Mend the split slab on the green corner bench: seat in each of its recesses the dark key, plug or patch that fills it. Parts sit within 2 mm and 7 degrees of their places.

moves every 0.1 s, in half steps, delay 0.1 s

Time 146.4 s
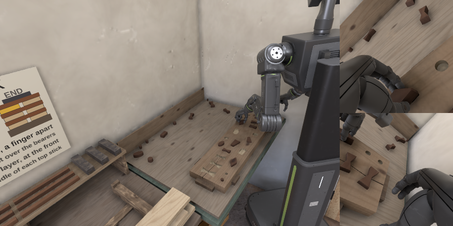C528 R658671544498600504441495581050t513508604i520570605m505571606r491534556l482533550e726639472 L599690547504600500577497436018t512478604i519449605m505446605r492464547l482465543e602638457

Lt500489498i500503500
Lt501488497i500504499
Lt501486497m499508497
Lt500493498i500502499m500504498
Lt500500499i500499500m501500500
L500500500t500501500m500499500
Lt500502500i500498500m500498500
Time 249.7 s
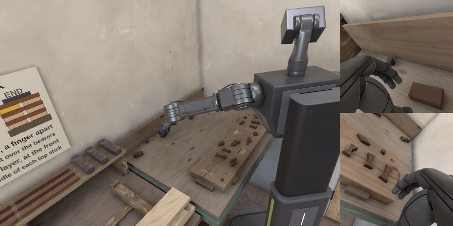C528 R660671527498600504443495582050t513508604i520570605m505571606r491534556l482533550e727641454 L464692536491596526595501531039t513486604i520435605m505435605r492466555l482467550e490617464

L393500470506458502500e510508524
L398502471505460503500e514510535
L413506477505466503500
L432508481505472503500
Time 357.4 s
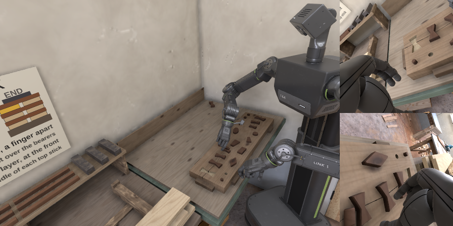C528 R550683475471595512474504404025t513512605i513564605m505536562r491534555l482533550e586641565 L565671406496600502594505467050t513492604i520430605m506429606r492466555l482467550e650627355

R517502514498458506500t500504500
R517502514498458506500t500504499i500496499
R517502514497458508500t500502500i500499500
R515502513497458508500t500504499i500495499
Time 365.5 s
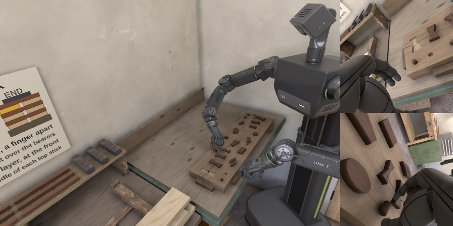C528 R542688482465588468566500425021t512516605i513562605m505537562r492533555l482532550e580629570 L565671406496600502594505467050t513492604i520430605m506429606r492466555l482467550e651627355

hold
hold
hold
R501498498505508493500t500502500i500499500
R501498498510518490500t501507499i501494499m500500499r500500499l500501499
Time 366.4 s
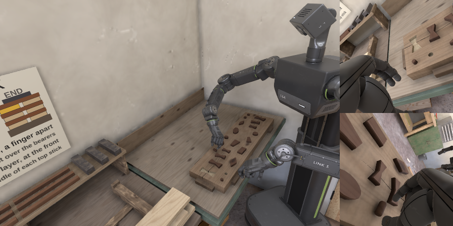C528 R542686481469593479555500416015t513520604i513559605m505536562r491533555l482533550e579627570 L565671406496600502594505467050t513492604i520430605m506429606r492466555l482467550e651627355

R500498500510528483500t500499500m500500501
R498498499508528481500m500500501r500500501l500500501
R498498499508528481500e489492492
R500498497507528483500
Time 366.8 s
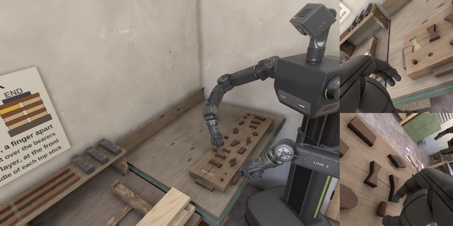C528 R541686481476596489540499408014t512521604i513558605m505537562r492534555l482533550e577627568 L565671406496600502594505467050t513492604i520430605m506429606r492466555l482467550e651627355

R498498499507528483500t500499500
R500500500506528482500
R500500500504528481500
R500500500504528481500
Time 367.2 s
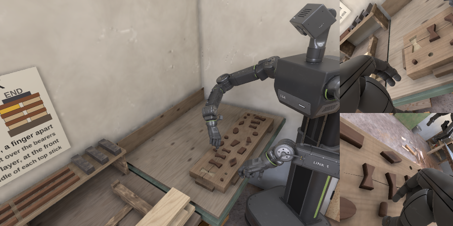C528 R541686481486599496524500403015t512520604i513559605m505537562r492534555l482533550e576626567 L565671406496600502594505467050t513492604i520430605m506429606r492466555l482467550e651627355

R498498499504528481500
R498498499504528481500
R498498499502528480500
R499500502500528480500
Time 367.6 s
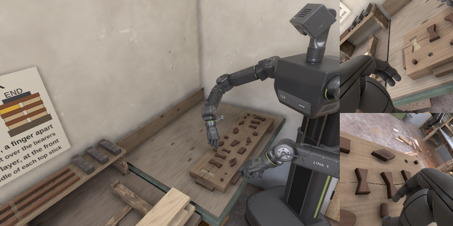C528 R541686481495600499510500401015t512520604i513559605m505537562r492534555l482533550e575626566 L565671406496600502594505467050t513492604i520430605m506429606r492466555l482467550e651627355

R499500502500528480500
R499500502500528480500
R499500502498528482500
R499500502497528480500
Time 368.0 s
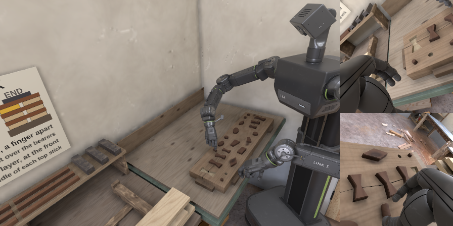C528 R541687481509600499491500400015t512520604i513559605m505537562r492534555l482533550e575626566 L565671406496600502594505467050t513492604i520430605m506429606r492466555l482467550e651627355

R499500502497528480500
R499500502497528480500
R500500503496528482500
R500500503494528481500
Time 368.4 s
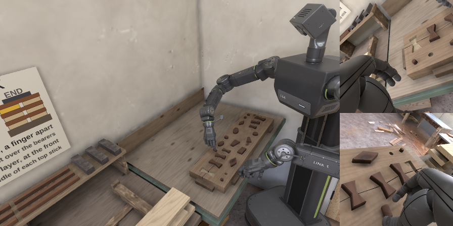C528 R541687481520598495475500403015t512520604i513559605m505537562r492534555l482533550e576627567 L565671406496600502594505467050t513492604i520430605m506429606r492466555l482467550e651627355

R500498503494528481500
R498500503493526483500
R499500502491528481500
R499500502490528483500
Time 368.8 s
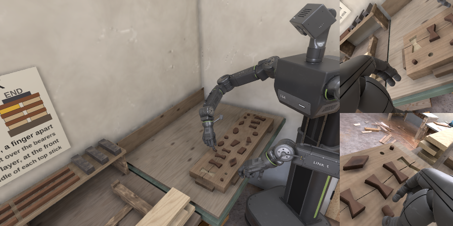C528 R541687481529595487460500409015t512520604i513559605m505537562r492534555l482533550e577628568 L565671406496600502594505467050t513492604i520430605m506429606r492466555l482467550e651627355

R500500503490528483500
R500500503490528483500e507498510
R501500506490528483500
R499500504489528485500
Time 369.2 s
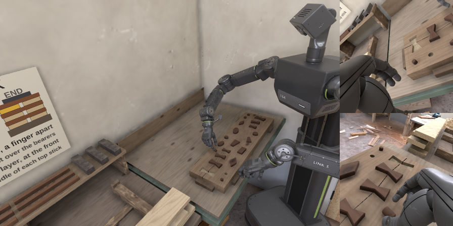C528 R541687481535591478447500415015t512520604i513559605m505537562r492534555l482533550e579628569 L565671406496600502594505467050t513492604i520430605m506429606r492466555l482467550e651627355

R502502504487528483500
R500502503486528485500
R502502504486528485500
R502500504485528487500
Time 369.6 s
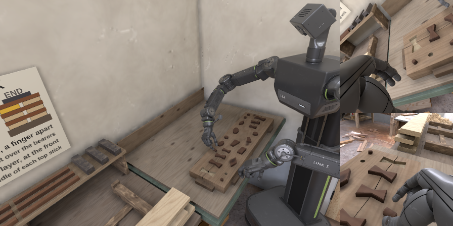C528 R541687482539584464432500427015t512520604i513559605m505537562r492534555l482533550e581628572 L565671406496600502594505467050t513492604i520430605m506429606r492466555l482467550e651627355

R502500504485528487500
R502500504487526488500
R500500503490518490500
R502500501
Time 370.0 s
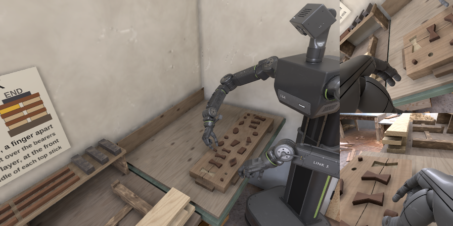C528 R541687482539578450421500439015t512520604i513559605m505537562r492534555l482533550e584629574 L565671406496600502594505467050t513492604i520430605m506429606r492466555l482467550e651627355

hold
hold
R503510500500498503500
R504522498
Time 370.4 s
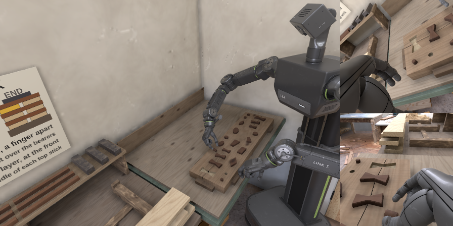C528 R540687482539576448420500440015t512520604i513559605m505537562r492534555l482533550e585630575 L565671406496600502594505467050t513492604i520430605m506429606r492466555l482467550e650627355

R501528498
R501524498
R501516498
R502510501
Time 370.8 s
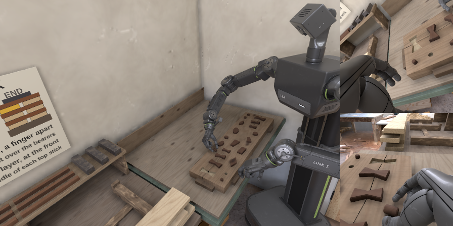C528 R541691481538577449420500440015t512520604i513559605m505537562r492534555l482533550e585632573 L565671406496600502594505467050t513492604i520430605m506429606r492466555l482467550e650627355

R502504501
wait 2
Rt499502500i499498500
R503498500t499504500i500496500
hold
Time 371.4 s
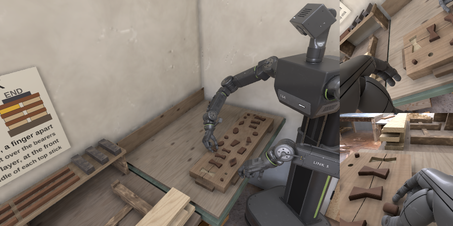C528 R540692481538577449420500440015t513520604i513558605m505537562r492534555l482533550e585633573 L565671406496600502594505467050t513492604i520430605m506429606r492466555l482467550e650627355

Rt499499500i500495500
Ri500495500
hold
Ri500495500
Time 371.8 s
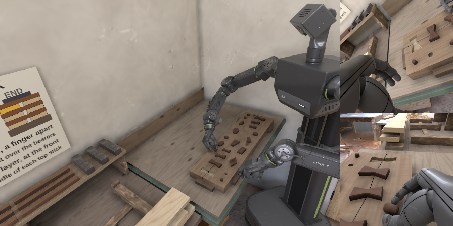C528 R541692481538577449420500440011t513522604i513554605m505536562r492534555l482533550e585632573 L565671406496600502594505467050t513492604i520430605m506429606r492466555l482467550e650627355

Ri501495500
Ri501495500
Ri501495500
Ri501495500
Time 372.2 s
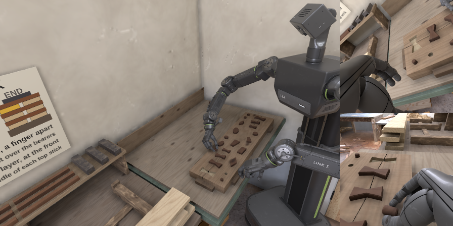C528 R541692481538577449420500440009t513520604i514547606m505536562r492534555l482533550e585632573 L565671406496600502594505467050t513492604i520430605m506429606r492466555l482467550e651627355

Rt500501500i500496500
Rt500506499i500495498m500500499r500500499l500500499
Rm500500497r500500497l500500498
Rt500508499i501495498
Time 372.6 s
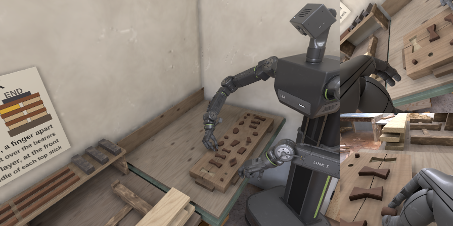C528 R541692481538577449420500440007t513521604i514544606m505537562r492534555l482533550e585632573 L565671406496600502594505467050t513492604i520430605m506429606r492466555l482467550e651627355

Rm500500497l501500498
Rt500506499m500500498r500500498l501500498
Rm500500498
hold
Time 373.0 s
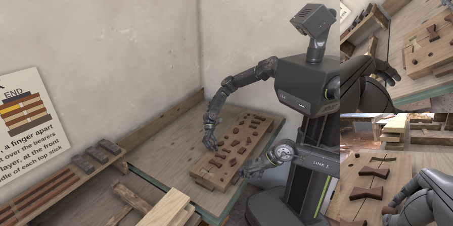C528 R541692481538577449420500440006t513522604i514545606m505537558r492534552l482533547e585632573 L565671406496600502594505467050t513492604i520430605m506429606r492466555l482467550e650627355

hold
R502492501502498504500
R503486500505498506500
R502480497513496517500
R503478495521494525500
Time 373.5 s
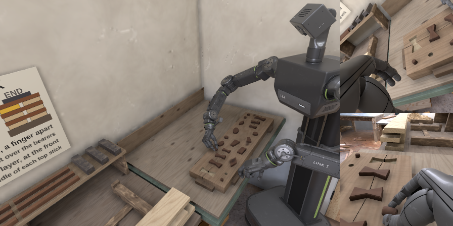C528 R540691481537579450421499439006t513522604i514545606m505537558r492534551l482533547e585632573 L565671406496600502594505467050t513492604i520430605m506429606r492466555l482467550e650627355

R505482493527492531500
R505488493528492533500t500506499i501494498m500500499r500501499l500501499
R505492493529492535500e492496494
R505494493529492535500i501493498
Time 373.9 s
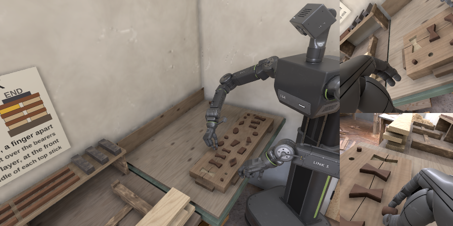C528 R541689481524590465424495435006t512522604i514545606m505537557r492534551l482533546e583628574 L565671406496600502594505467050t513492604i520430605m506429606r492466555l482467550e651627355

R505496493529492535500t501507499l500500499
R505498493529492535500r500500499
R503498492529492535500m500500499
R506498492529490535500
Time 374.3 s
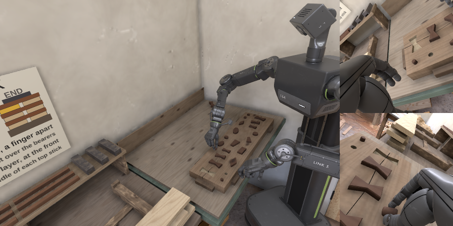C528 R540689480506598481429491431005t512522605i514544606m505537557r492535550l482534545e582629572 L565671406496600502594505467050t513492604i520430605m506429606r492466555l482467550e650627355

R505500493529492535500
R505500493529492535500t501508498i501493497
R505500493529492535500
R506500492529492535500m500501499r500501499l500501499
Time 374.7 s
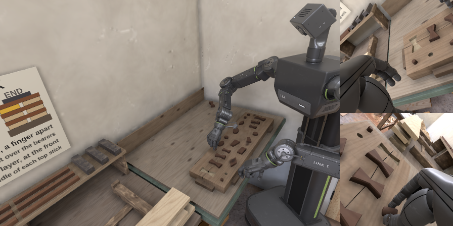C528 R540689480486599498434489426005t512522605i514544606m505537556r492535550l482534545e582633569 L565671406496600502594505467050t513492604i520430605m506429606r492466555l482467550e650627355

R507502493530492534500
R506502495530492534500
R506504495529492535500i501492497
R506504495529492535500
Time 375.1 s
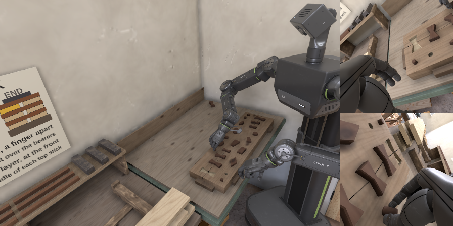C528 R540689479469594512439490421006t512523605i514544605m505538555r492536549l482535544e582637565 L565671406496600502594505467050t513492604i520430605m506429606r492466555l482467550e650627355

R505504496529492535500t502508498m500500499e494518471
R505504496529492535500
R503504495529492535500
R503504495528492533500
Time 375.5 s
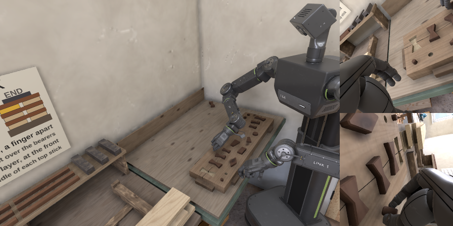C528 R540689478447581527446492416006t513523604i514544605m505538554r492536549l482535544e581640561 L565671406496600502594505467050t513492604i520430605m506429606r492466555l482467550e650627355

R505504496523494526500
R504502498518496520500
R503502500509498511500
hold
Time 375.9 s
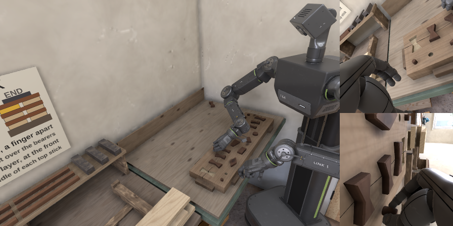C528 R540690478436569534449495414006t513523604i514544605m505538554r492536549l482535544e581643557 L565671406496600502594505467050t513492604i520430605m506429606r492466555l482467550e650627355

R502498501
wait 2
R502504501
R502508501
R502508501
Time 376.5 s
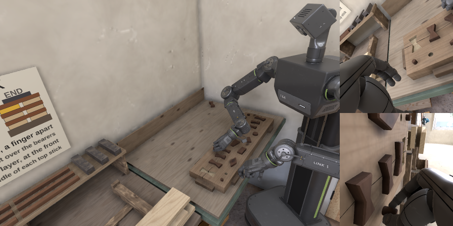C528 R540690478434567535450496414006t513523604i514544605m505538554r492536549l482535544e581644556 L565671406496600502594505467050t513492604i520430605m506429606r492466555l482467550e650627355

R502506501
hold
hold
hold
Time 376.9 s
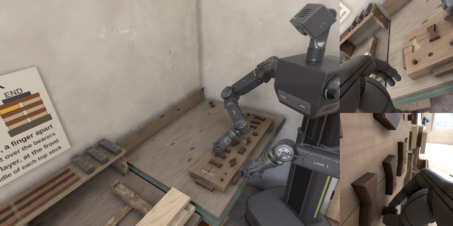C528 R540691478434567535450496414006t513523604i514544605m505538554r492536549l482535544e582644556 L565671406496600502594505467050t513492604i520430605m506429606r492466555l482467550e650627355

Rt500507499i501495499
Rt500502500i500498500
Rt500499500i500500499
Rt500493500i499509500m500499502r500500502l500500501
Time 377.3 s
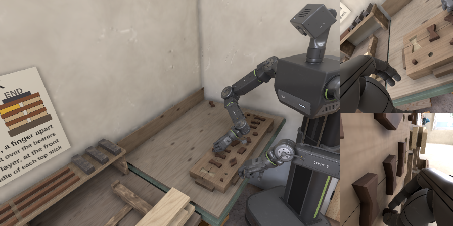C528 R540691478434567535450496414002t513526604i514542605m505538554r492536549l482535544e582644556 L565671406496600502594505467050t513492604i520430605m506429606r492466555l482467550e650627355

Rt500489500i499516500m500500505r500498503l500498502
Rt500486500i499521500m500500505r500499502l500499502
Rt500491500i499516500m500500502r500500502
Rt500496500m500500502r500500502l500500501
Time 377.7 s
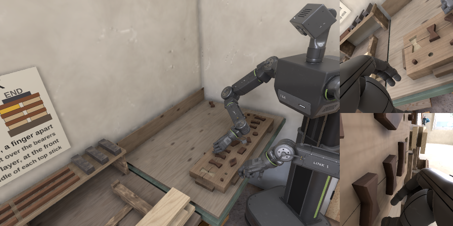C528 R540691478434567535450496414014t513518604i513552605m505537557r492535551l482534546e582644556 L565671406496600502594505467050t513492604i520430605m506429606r492466555l482467550e650627355

Rt500502500m500499503l500500501
Rt500503500l500500501
Rm500500503r500499503l501499503
R503496502
R504494505
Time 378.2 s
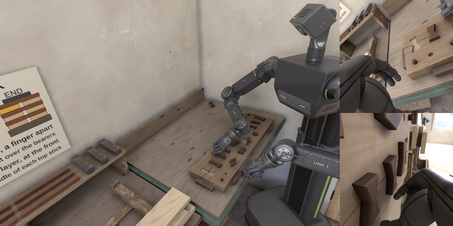C528 R540691478434567535450496414024t513513604i513564606m505536561r492534553l482533547e582644556 L565671406496600502594505467050t513492604i520430605m506429606r492466555l482467550e650627355

R504486508l500500501
R506478509
R505464506
R502458504
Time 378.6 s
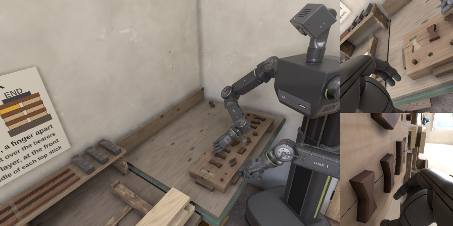C528 R541689479434567535450496414024t513514604i513564606m505537563r492533556l482532550e582643557 L565671406496600502594505467050t513492604i520430605m506429606r492466555l482467550e650627355

R502464501
hold
hold
hold
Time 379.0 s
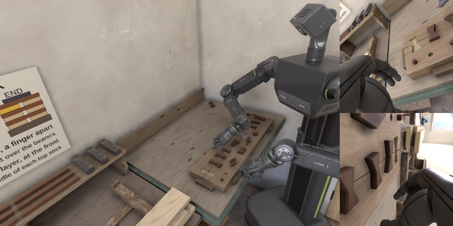C528 R541684479434567535450496414024t513514604i513564606m505537563r492533556l482532550e581642558 L565671406496600502594505467050t513492604i520430605m506429606r492466555l482467550e650627355

hold
R494496505494500488500t500505500i500494500
R487494508486502475500e489472519
R481492513480504463500
R481492513476504461500i500496499
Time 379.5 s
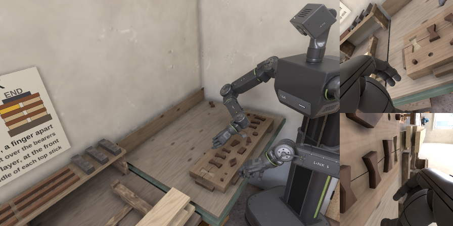C528 R540684479436569534450496414021t513516604i513562606m505537563r492533556l482532550e580640559 L565671406496600502594505467050t513492604i520430605m506429606r492466555l482467550e650627355

R480494515477504459500t500507499i501492498m500500498r500500498l500501498
R481494513476502461500t499500500i500499500m500500499r499500500l500501500
R478496514476502461500t500501500i500502500m500499500
R478496514476504461500t500498501m500500501r500500501l500500501
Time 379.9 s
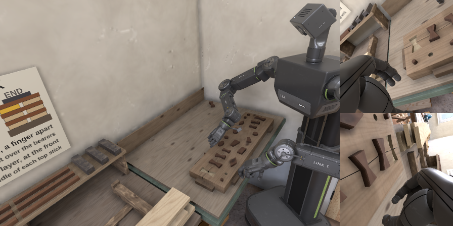C528 R537683481457587524447497415011t513522604i513554604m505537561r492533555l482533549e579634564 L565671406496600502594505467050t513492604i520430605m506429606r492466555l482467550e651627355

R478496514476504461500t500499500
R480496515476504461500
R480498515475504463500
R480500515475504463500
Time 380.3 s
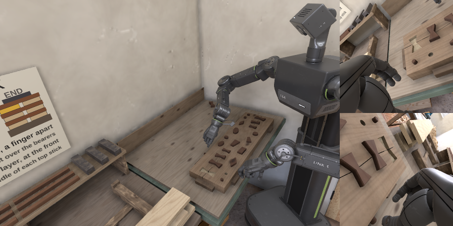C528 R534683483476596513445498417015t513520605i513558605m505537562r492533556l482533550e578629568 L565671406496600502594505467050t513492604i520430605m506429606r492466555l482467550e651627355

R480504515475504463500
R480508515475504463500
R481512513475504463500
R479518512475504463500
